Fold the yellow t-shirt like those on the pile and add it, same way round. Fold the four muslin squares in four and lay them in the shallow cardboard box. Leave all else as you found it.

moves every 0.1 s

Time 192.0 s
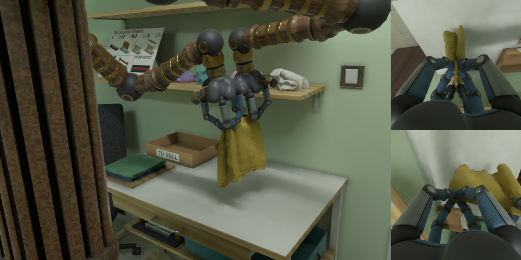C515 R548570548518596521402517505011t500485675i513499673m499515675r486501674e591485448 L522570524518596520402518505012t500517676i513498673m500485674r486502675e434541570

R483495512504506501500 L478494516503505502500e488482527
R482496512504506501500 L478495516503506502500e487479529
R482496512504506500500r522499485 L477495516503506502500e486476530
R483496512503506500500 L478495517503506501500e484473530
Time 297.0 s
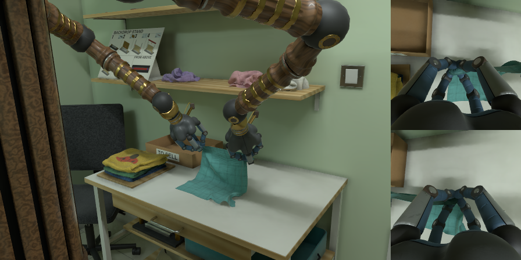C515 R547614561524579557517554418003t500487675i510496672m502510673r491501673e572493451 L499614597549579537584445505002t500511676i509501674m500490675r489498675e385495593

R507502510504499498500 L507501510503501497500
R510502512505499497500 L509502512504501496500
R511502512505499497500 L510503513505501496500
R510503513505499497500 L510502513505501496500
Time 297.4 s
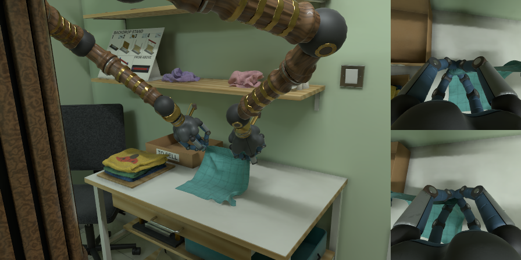C515 R551615567526574562520559422003t500487675i510496672m502510673r491501673e571497450 L504615603554574541581441500002t500511676i509501674m500490675r489498675e385499592

R509503512505499497500 L510502512504501496500
R508502510505499497500 L508501510504500496500
R506501507 L505500507503500497500
R503500504502500499500 L503500504502500498500
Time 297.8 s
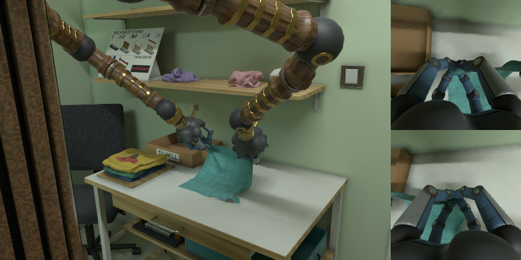C515 R555616572527570566523562425003t500487675i510496672m502510673r491502673e569502450 L507616608557569544578438497002t500511676i509501674m500489675r489498675e385504590

R501499502502500499500 L501499503
L500500500501500499500
hold
hold
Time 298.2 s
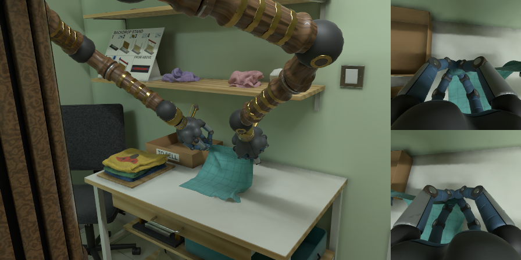C515 R555616572528569567524563426003t500487675i510496672m502510673r491502673e569504450 L508616608558568545577437496002t500511676i509501674m500489675r489498675e385505590

hold
L499499499
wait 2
R498499497 L498499497
R497500495 L497499495
R496500494 L496500494
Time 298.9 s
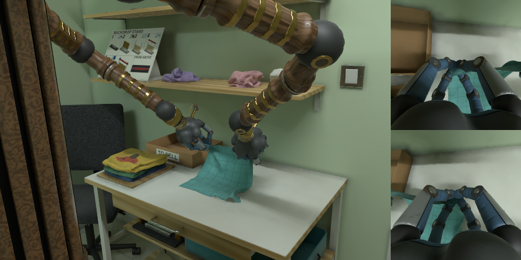C515 R554617571528569567524563426003t500487675i510496672m502510673r491502673e569504449 L507616607558568545577437496002t500511676i509501674m500489675r489498675e384505590

R496499495 L496500494
R497499495 L496500495
R497500495 L496500496
R496500495 L496500495
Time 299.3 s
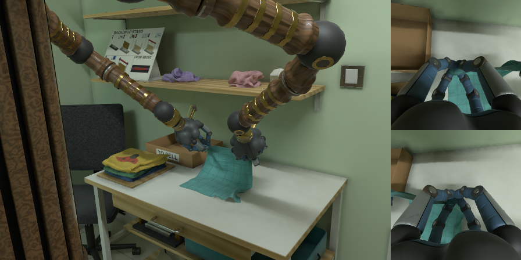C515 R553617569528569567524563426003t500487675i510496672m502510673r491502673e569504447 L506617605558568545577437496002t500511676i509501674m500489675r489498675e383506590

R496500495 L496500495
R496500495501500499500 L495500495
R496500495 L495500495
R496501494 L496500495
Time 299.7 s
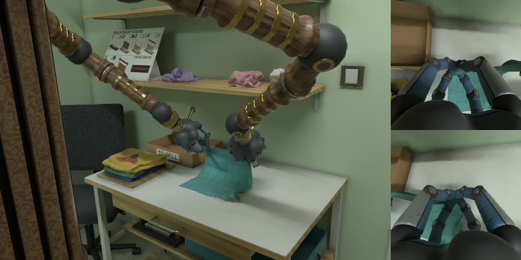C515 R551617567528568568524563427003t500487675i510496672m502510673r491502673e569506446 L504617603558568545577437496002t500511676i509501674m500489675r489498675e381507590

R496501494 L497500495
R496500495 L497500495
R496500495 L496500495
R496501495 L496501495
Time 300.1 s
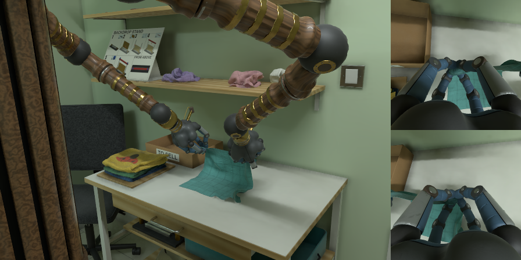C515 R550618565528568568524563426003t500487675i510496672m502510673r491502673e570506444 L503617601558568545577437496002t500511676i509501674m500489675r489498675e380507589

R496501495 L496501495
R496501495 L496501495501500499500e496507497
R496501495 L496501495e496507497
R496500495 L496501495e498505498
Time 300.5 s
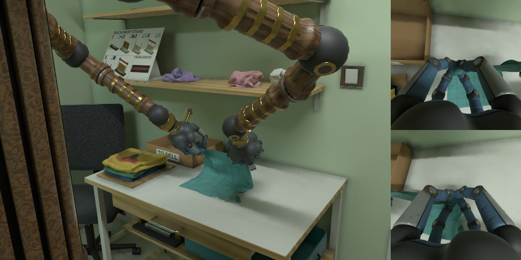C515 R548619563528568568524563426003t500487675i510496672m502510673r491502673e570507443 L501618599558567545577436496002t500511676i509501674m500489675r489498675e378509588

R496500495501500499500 L496500495e499503499
R497500495 L496500495e500503499
R497501495 L497501495e500503499
R496501495 L497502495
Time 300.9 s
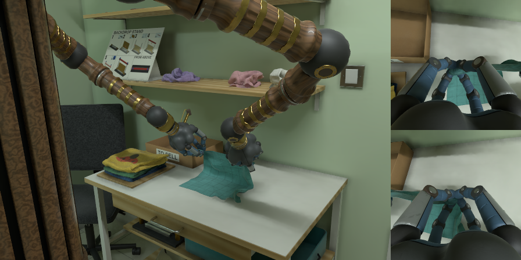C515 R547619561529567568524564427003t500487675i510496672m502510673r491502673e570509441 L500619597558567545577436496002t500511676i509501674m500489675r489498675e377511588

R496502495 L496502495
R497502495 L496502495
R496502495 L496502495
R496501495 L496502496
